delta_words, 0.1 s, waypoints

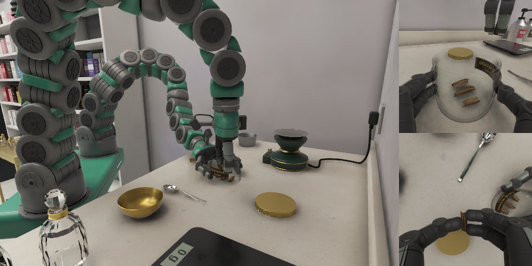R 57 232 537, 0 100 7, -3 -7 100, 3, tips 0 -13 129, 12 7 130, -12 7 130. L 65 292 661, 46 25 -85, -88 0 -47, 85, tips 0 51 146, 12 -51 147, -12 -50 147. Camera 317, -1 25 97, 100 3 0

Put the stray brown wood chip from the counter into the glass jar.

R up 7 away 29 tipaway 2 cw 9 close 2t500503499i500497499m500497499 L right 0 tipaway 0 close 15t500467495i500526498m500526498
